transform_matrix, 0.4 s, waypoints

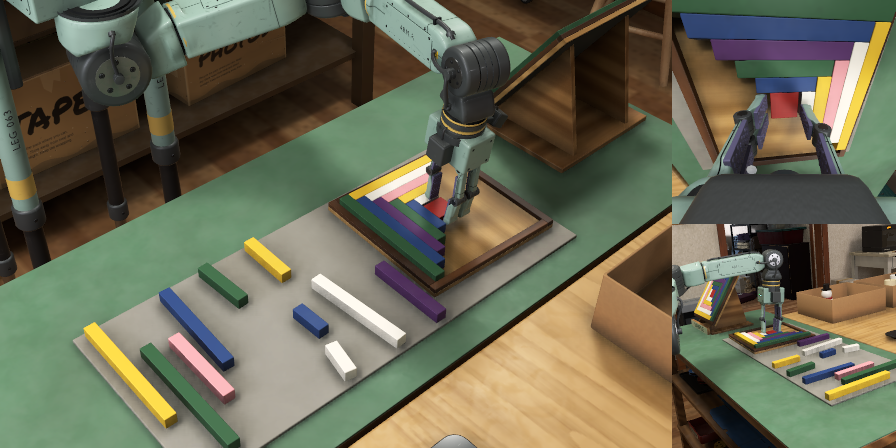R 685 278 847, -13 1 -99, -99 5 13, 42. Base. Camera 1419 -580 1769, -57 50 -66, 66 75 0
matrix: -0.047 -0.991 -0.128 0.685 -0.999 0.046 0.009 0.278 -0.004 0.128 -0.992 0.847; gripper: 0.042
base: 0.000 0.000 0.000

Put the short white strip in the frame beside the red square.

matrix: -0.046 -0.991 -0.127 0.680 -0.999 0.045 0.009 0.278 -0.003 0.127 -0.992 0.848
